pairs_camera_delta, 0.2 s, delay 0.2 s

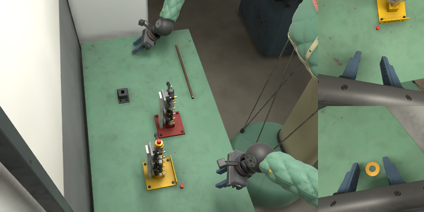R -124 -306 1680, -72 36 59, 6 -82 58, 48. L 209 247 1099, -42 47 78, 15 -81 57, 40. Base. Camera 1981, 0 -58 -82

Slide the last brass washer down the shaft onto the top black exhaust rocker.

R: position x=+1 y=+4 z=+6 | L: position x=+0 y=+0 z=+0 | base forward=+0 left=+0 turn_left=+0.0
